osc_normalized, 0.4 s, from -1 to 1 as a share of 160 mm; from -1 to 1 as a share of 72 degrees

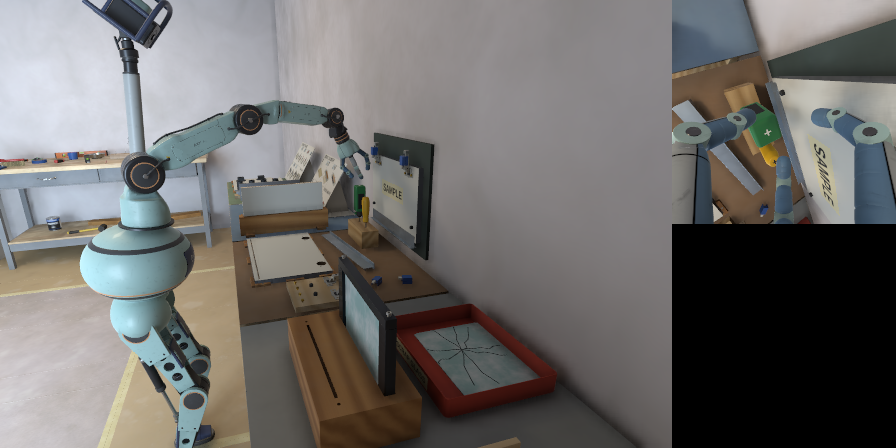R 774 192 1077, 46 2 -89, 64 -70 31, 66, tips 0 -41 147, 36 20 147, -35 20 146. Base. Camera 258 -1359 1374, 24 92 -30, 96 -26 -2

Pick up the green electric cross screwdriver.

[-0.011, -0.057, -0.037, -0.179, 0.024, 0.362, 0.06, 0.000, 0.000, 0.000, 0.000, 0.000, 0.000, 0.000, 0.000, 0.000, 0.000, 0.000, 0.000]
